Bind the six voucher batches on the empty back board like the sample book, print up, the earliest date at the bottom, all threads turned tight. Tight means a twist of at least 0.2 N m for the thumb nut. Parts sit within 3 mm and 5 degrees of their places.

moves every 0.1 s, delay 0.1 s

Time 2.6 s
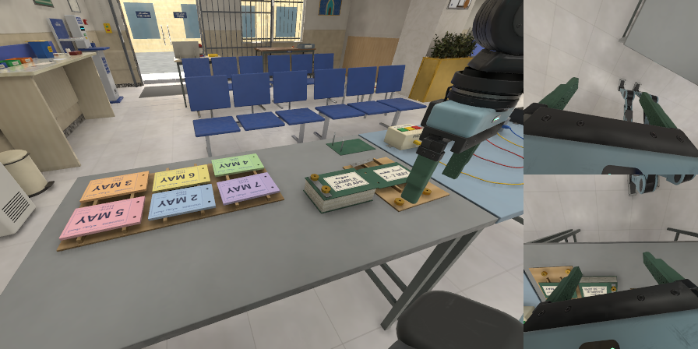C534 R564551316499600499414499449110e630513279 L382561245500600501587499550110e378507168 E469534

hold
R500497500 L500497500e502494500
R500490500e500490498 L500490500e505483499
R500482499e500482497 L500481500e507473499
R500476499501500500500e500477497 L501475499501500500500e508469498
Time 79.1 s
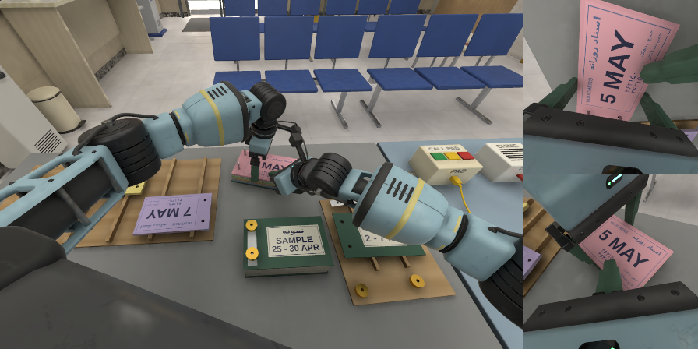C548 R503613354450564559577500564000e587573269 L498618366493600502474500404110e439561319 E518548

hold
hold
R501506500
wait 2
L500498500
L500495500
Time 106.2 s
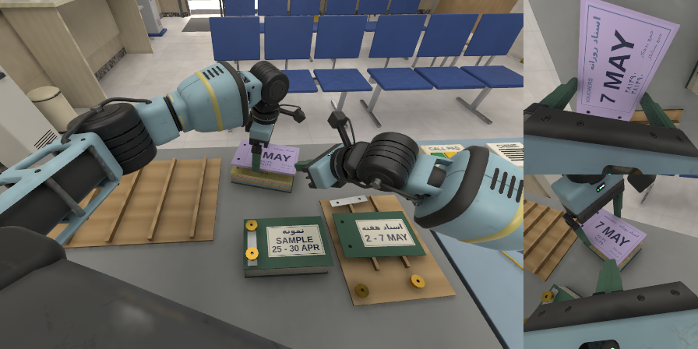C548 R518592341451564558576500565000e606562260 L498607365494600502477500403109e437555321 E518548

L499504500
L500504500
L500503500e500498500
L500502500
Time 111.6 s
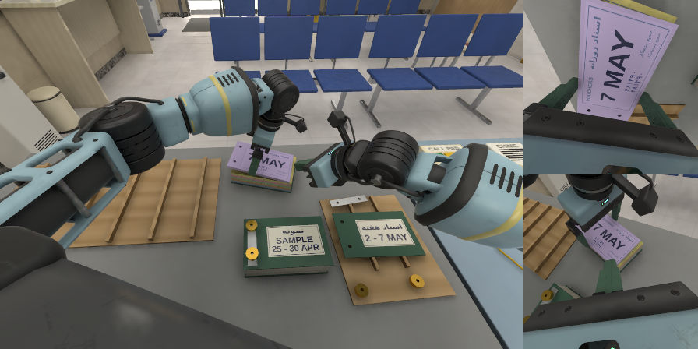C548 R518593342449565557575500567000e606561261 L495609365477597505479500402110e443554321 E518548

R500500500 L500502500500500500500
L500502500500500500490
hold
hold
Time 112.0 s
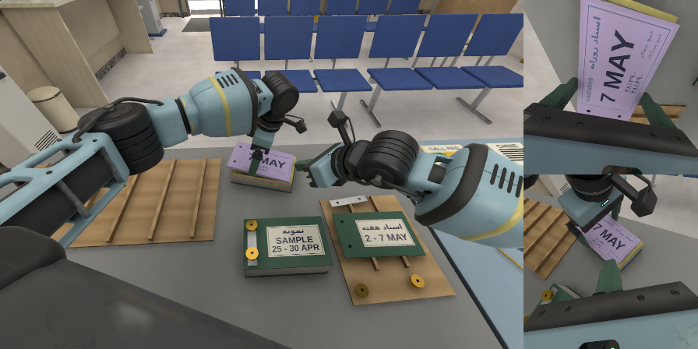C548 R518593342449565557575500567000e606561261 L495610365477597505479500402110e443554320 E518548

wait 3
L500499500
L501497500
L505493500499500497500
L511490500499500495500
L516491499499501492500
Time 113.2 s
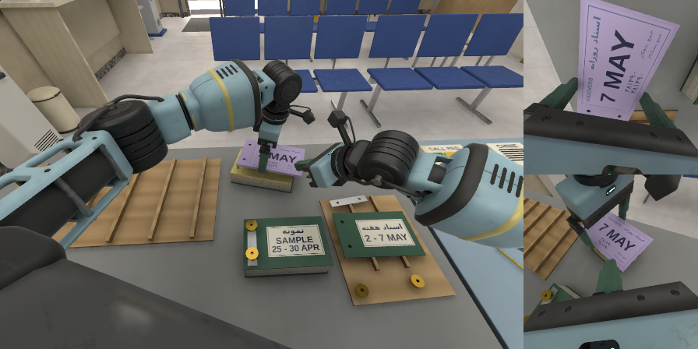C548 R518593342449565557575500567000e606561261 L504605364490599502477500403109e445554320 E518548

hold
hold
L497500501
L494501501
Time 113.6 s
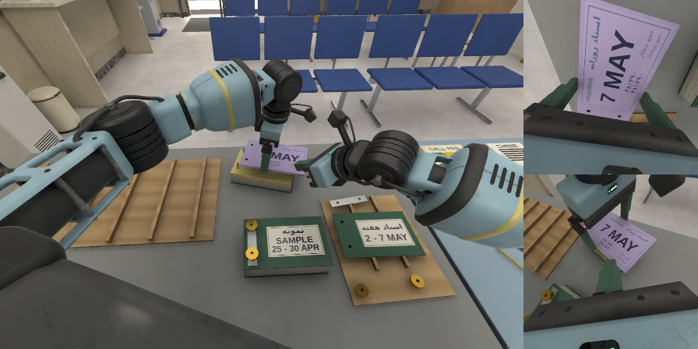C548 R518593342449565557575500567000e606561261 L504605364491600502477500403109e444554320 E518548

L490502502
L487503503
L487503503
L490503502e491498501
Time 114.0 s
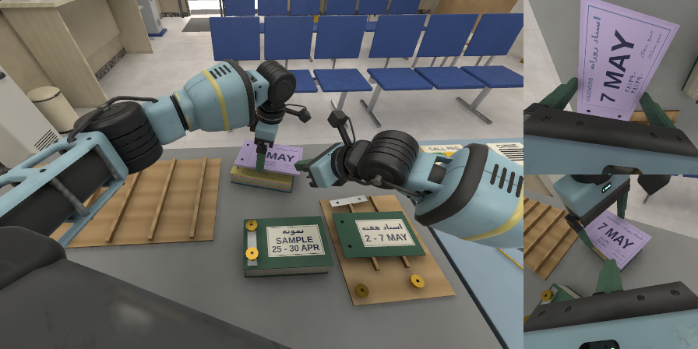C548 R518593342449565557575500567000e606561261 L499606365491600502477500403109e440555321 E518548

L494503501
L497503501
L499504500
L500504500
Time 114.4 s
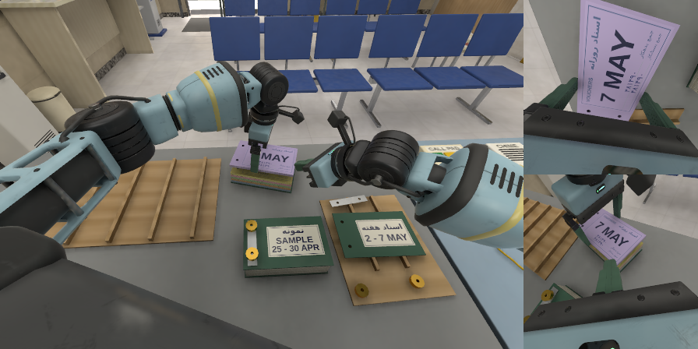C548 R518593342449565557575500567000e606561261 L497608365491600502477500403109e438554321 E518548

L500503500
L500502500
hold
hold
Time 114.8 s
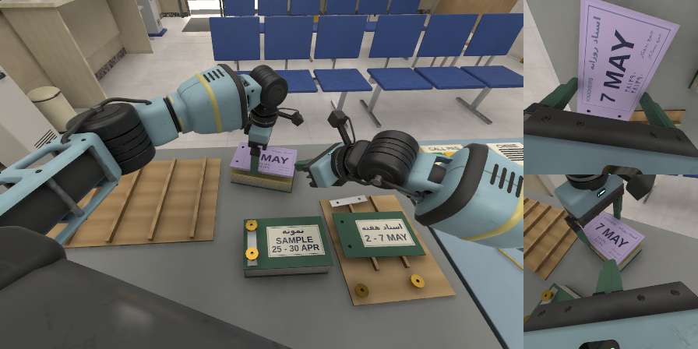C548 R518593342449565557575500567000e606561261 L497609365491600502477500403109e438555321 E518548

hold
R496504503 L501502500
R490510507 L501505500
R481518513 L500508500
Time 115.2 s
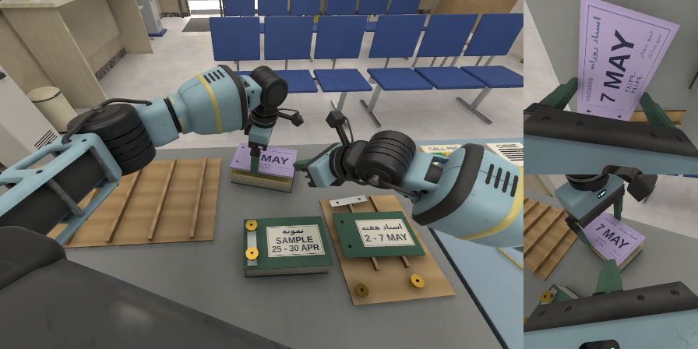C548 R517595343449565557575500567000e604562262 L497610366491600502477500403109e439556321 E518548

R475523518 L499510500500501500510
R473526519 L500509500
R475525518 L500506500
R483521513
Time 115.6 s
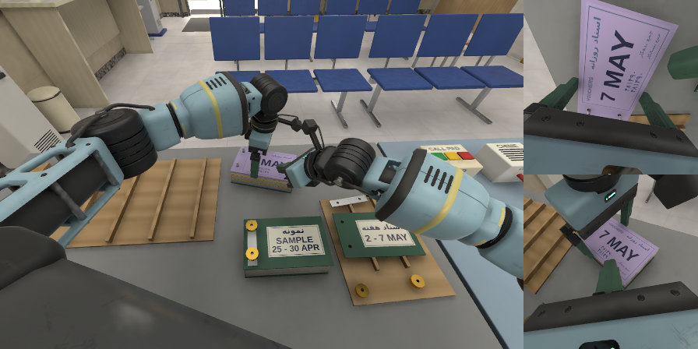C548 R506605351449565557575500567000e592568268 L497613366491600502477500403110e439557320 E518548

R491517508 L500503500
R496512504
R499508501e498501501
R500506500
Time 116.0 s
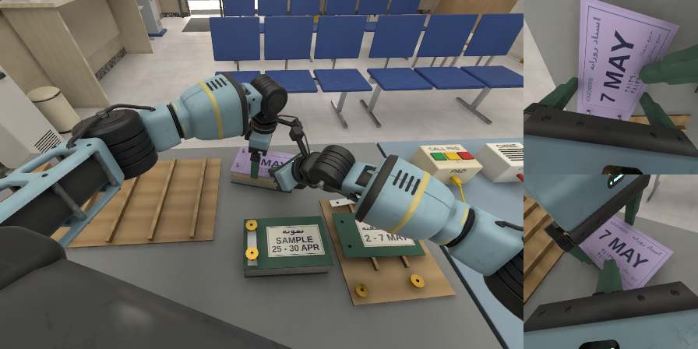C548 R503609353449564557575500567000e588571269 L497614366491600502477500403110e439557320 E518548

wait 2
L500500500
R501507499 L500498500
L500496500
R501508499 L500494500
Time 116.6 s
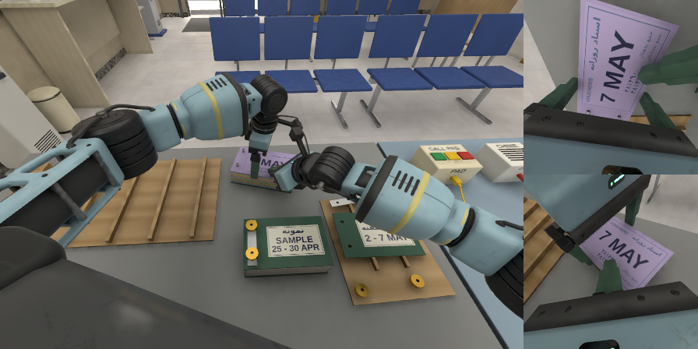C548 R503609353449563558575500567000e588570269 L497614366491600502477500403110e439557320 E518548

R501508499499500499500 L500493500
L500493500
L500496501
hold
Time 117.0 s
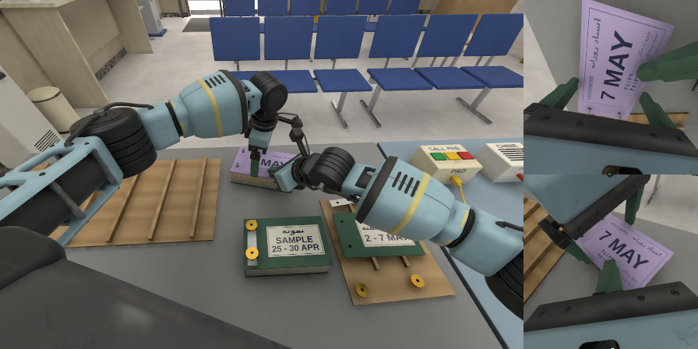C548 R503609353448563558574500567000e589570269 L497611365491600502477500403110e439556321 E518548

hold
hold
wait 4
R502504499 L500496501
R503499498 L499490502499500499500
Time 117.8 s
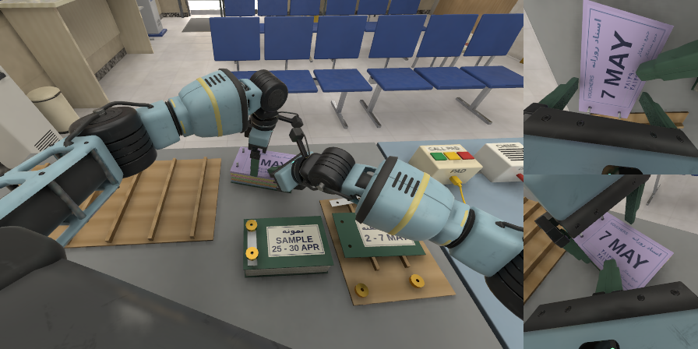C548 R503609353448563558574500567000e589570269 L497611366491600502477500403110e439556321 E518548

R508490495 L496481502499500498500
R514478490 L492475502499499496500
R524469483 L490474502499500495500
R531468477 L489479502499500495500
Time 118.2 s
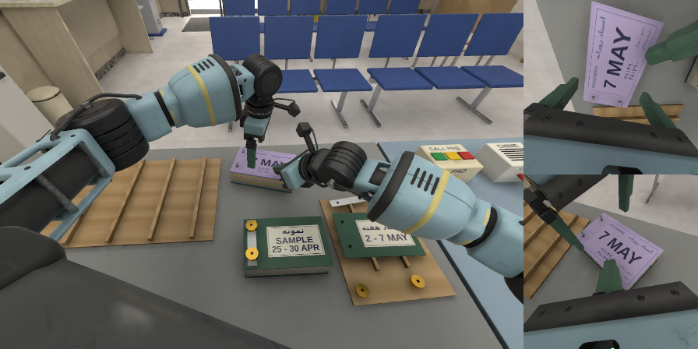C548 R509601348449564558575500567000e596566266 L494601366497600501477500403110e434552321 E518548

R529473479e532483483 L492487502
R522480484 L496494501500500498500
R511489492 L499498500
L499500500
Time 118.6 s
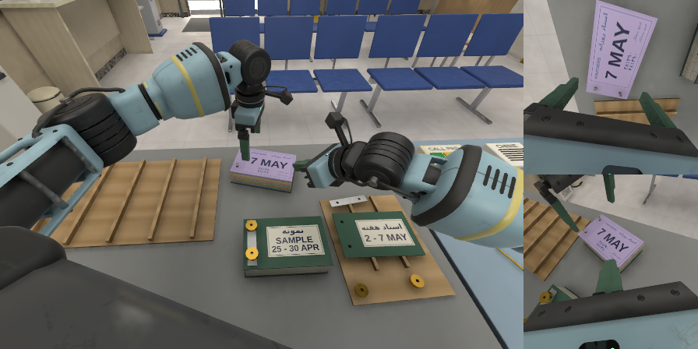C548 R518593342449564558575499567000e605562261 L492597367500600501477501403110e431551321 E518548

R500500500
hold
hold
B502496501
B504489501
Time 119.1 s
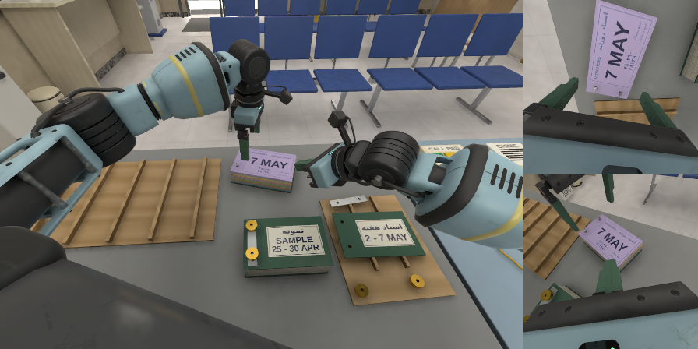C548 R519593342449564557574500567000e607561261 L492597367500600500477500403110e431551321 E518548

B507481501
B509474501
B511470502
B512468502
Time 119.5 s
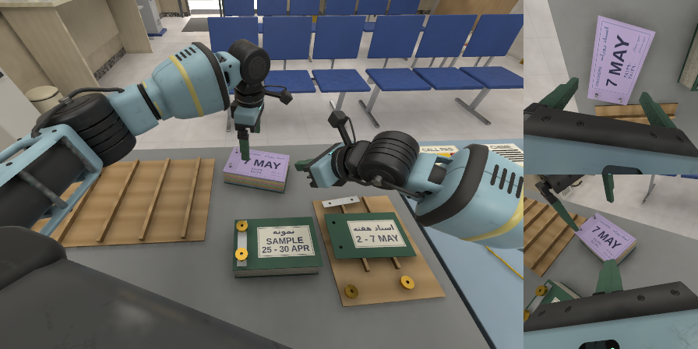C548 R519593342449564557575499567000e608561261 L492597367500600500477500403110e432551321 E518548

B512469502
B511471502
B509475502
B507481502
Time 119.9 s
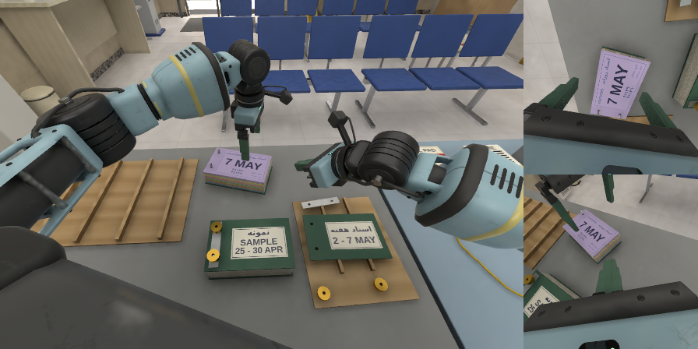C548 R519593342449564557574500567000e607561261 L492597367500600500477500403110e431551321 E518548

B504488501
hold
hold
hold
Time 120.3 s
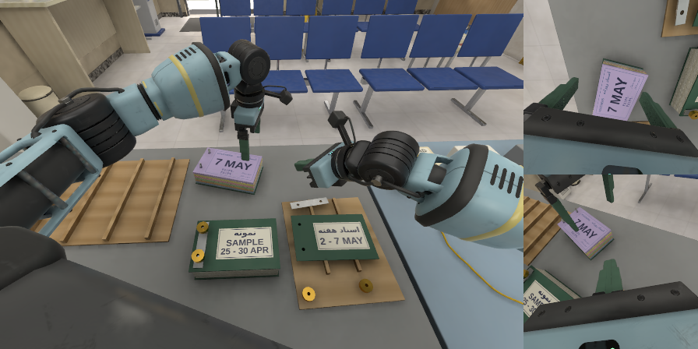C548 R518593342449564557574500567000e606561261 L492597367500600500477500403110e430551321 E518548

hold
hold
hold
hold
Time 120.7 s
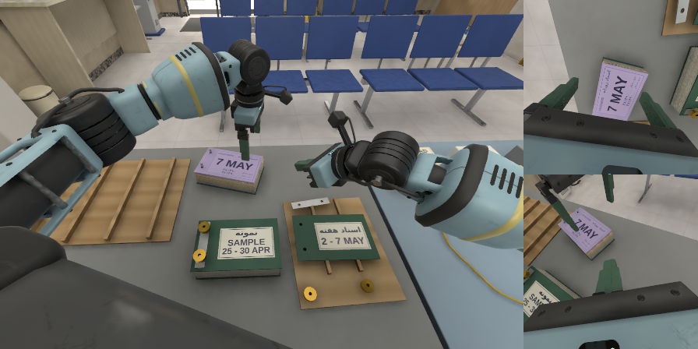C548 R519593342449564557574500567000e606561261 L492597367500600500477500403110e430551321 E518548

R507505498496501500516
R517511495492503500500
R531517490485506501500
R542520485478509503500
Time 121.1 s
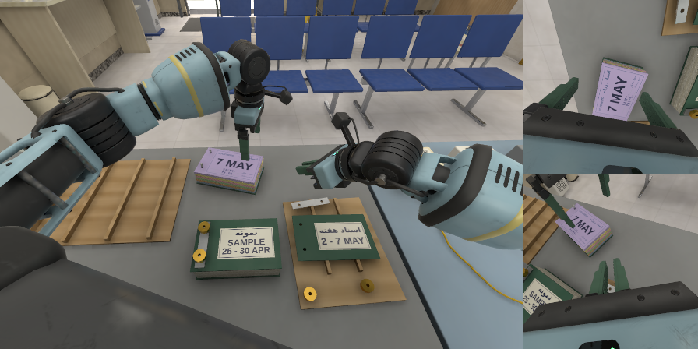C548 R523596340451569553576505564016e609561258 L492597367500600500477500403110e430551321 E518548

R549515478473510505500
R551509470471511508500
R551503463469511511500
R548502459468510514500
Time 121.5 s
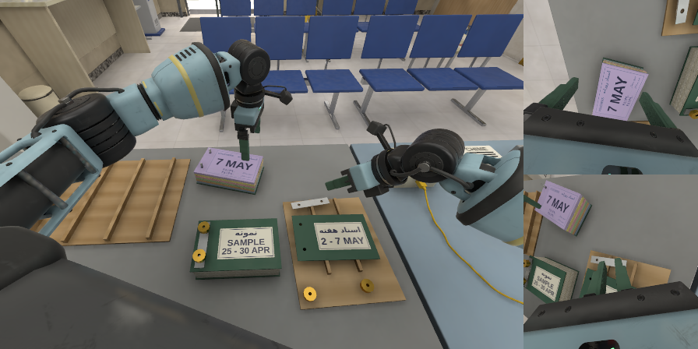C548 R542601331451580534583531547016e616560251 L492597367500600500477500403110e430551321 E518548

R544503459470509516500e520501471
R538507461474508517500e517504471
R530515468480507516500
R521520477486505513500
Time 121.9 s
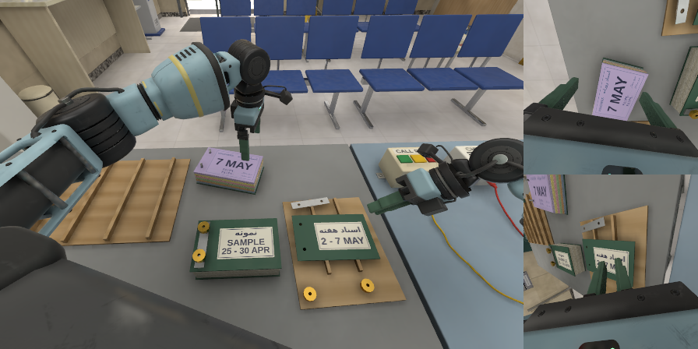C548 R562603313433574505574566512016e626562236 L492597367500600500477500403110e430551321 E518548

R512520486491502508500
R506514493495501504500
R502507497
hold
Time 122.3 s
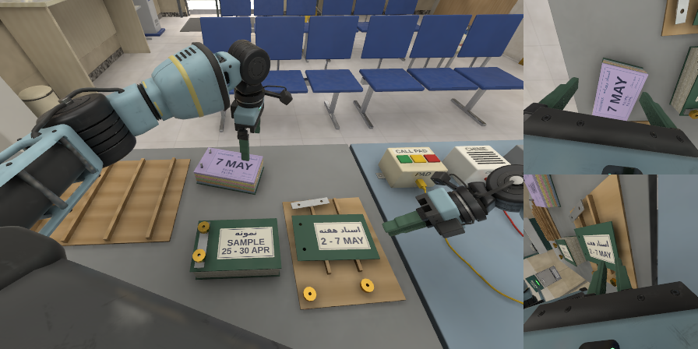C548 R567611308426567499567575501016e626566233 L492597367500600500477500403110e430551321 E518548

hold
R498503501500500501500
R496507503500500502500
R492512504500500503500
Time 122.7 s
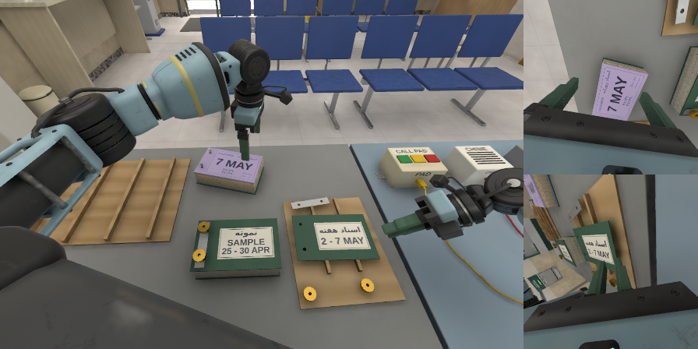C548 R566612308425566499566575501016e625567233 L492597367500600500477500403110e430551321 E518548

R490515505500500504500
R491515504500500504500
R493511503
R494507501500500501500
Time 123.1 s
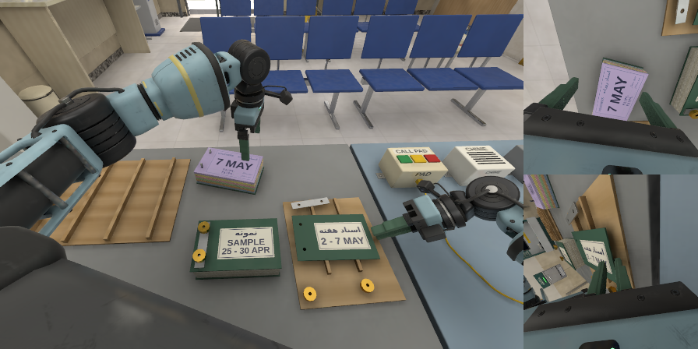C548 R563617310421562499562579501016e623570235 L492597367500600500477500403110e430551321 E518548

R494504500
R494502500
R495500500
R497500500
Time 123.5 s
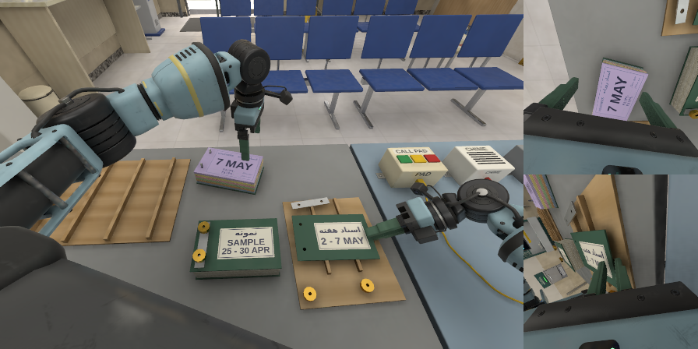C548 R560619310421561499561579501016e622572236 L492597367500600500477500403110e430551321 E518548

R498500500
hold
hold
R500500500500500500484
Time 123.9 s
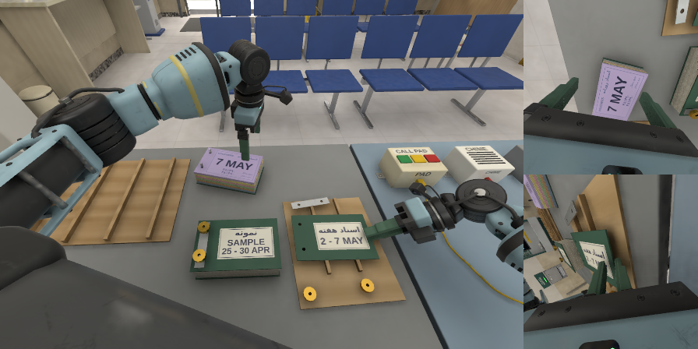C548 R560619310421561499561579501016e622572236 L492597367500600500477500403110e430551321 E518548

hold
hold
hold
hold
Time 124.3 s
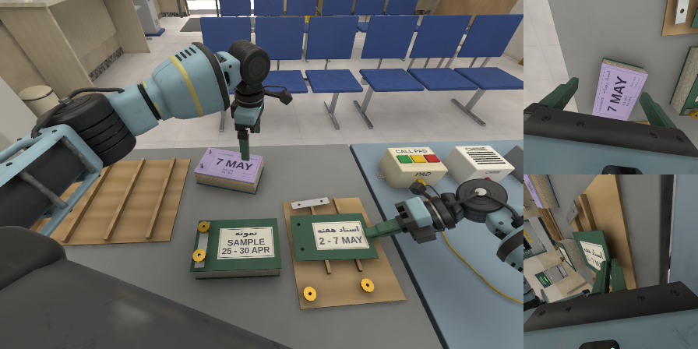C548 R560618310421561499561579501006e622572236 L492597367500600500477500403110e430551321 E518548

hold
R500500500500500502500 L495500500
R500497500500500505500 L488500500
R499493500500500509500 L478500499
R498489500500500513500 L470500499
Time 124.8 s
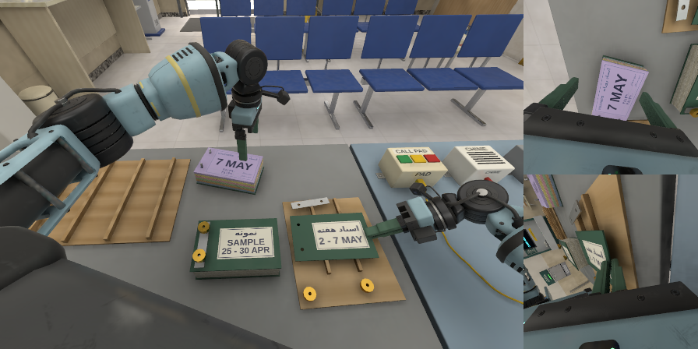C548 R560617310418557499557582501006e622573236 L490597367500600500477500403110e428552321 E518548

R497485500500500515500 L465500499500501500500
R497482500499500514500 L464499498
R497478500499500512500 L466499498
R498475500500500510500 L471500499
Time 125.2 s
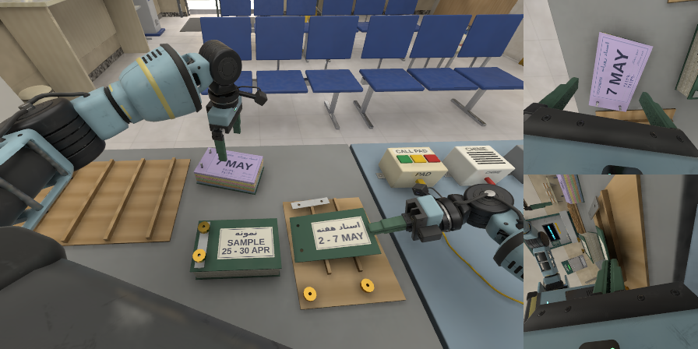C548 R559610310407536498536593501002e620577235 L474597366500600501476501403110e412553318 E518548

R499471500500500508500 L479500499
R499469501500501506500 L488500499
R494471508500502504500 L495500500
R487477516500503502500
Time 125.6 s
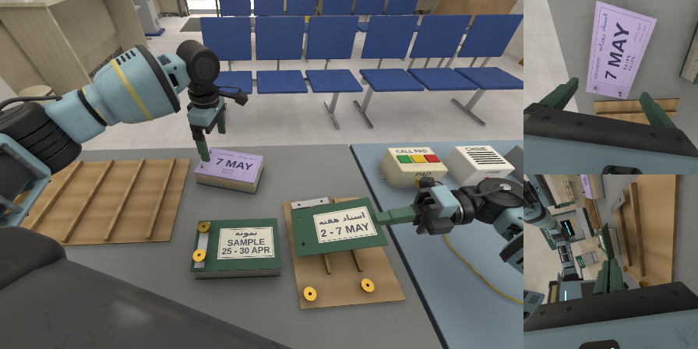C548 R558597310404527499527596500002e622575235 L466597366500600501476501403110e407553317 E518548

R476485526500504501500
R468491535501507501500e485499526
R464496540500508501500
R463497543500508500500
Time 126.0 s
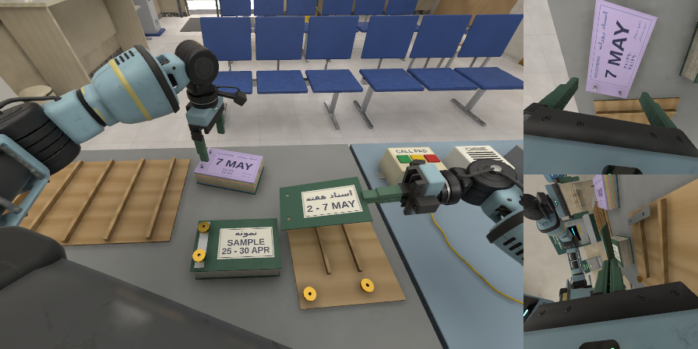C548 R547591322403525506525597499002e615574245 L466597366500600500476500403110e407553317 E518548

R462497543500509500500
R462497542501509500500
R463499540501508501500
R463499537500507501500
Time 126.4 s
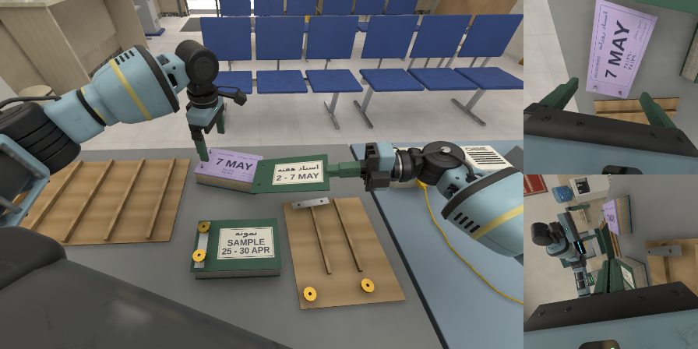C548 R533590338404525516525597496002e606574255 L466597366500600500476500403110e407553317 E518548

R462501530500506500500
R462503522
R463505515
R464506511
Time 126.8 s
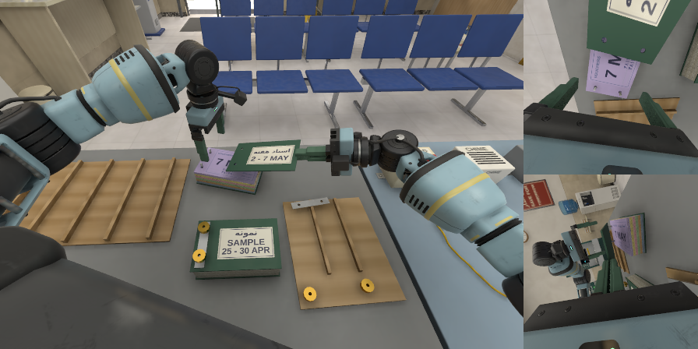C548 R514590352406524523524597494002e590574267 L466597366500600500476500403110e407553317 E518548

R467506508
R474504506
R484503504
R492501502
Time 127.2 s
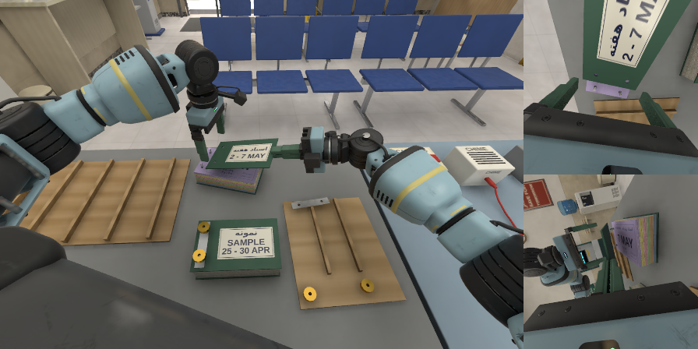C548 R501592355406524523524597494002e581574271 L466597366500600500476500403110e407553317 E518548

hold
hold
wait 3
L500500499
hold
